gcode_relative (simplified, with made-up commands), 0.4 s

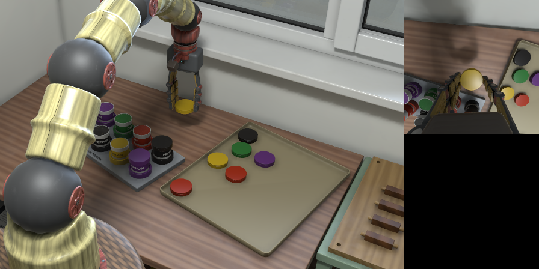R 706 366 108, -1 -1 -100, 41 -91 0, 57. Base. Camera -318 -705 1117, 57 56 -60, 71 -70 2

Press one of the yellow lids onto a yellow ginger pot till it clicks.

G91 G1 X-46.1 Y79.8 Z6.2 A0.1 B-0.2 C4.8 S47.8
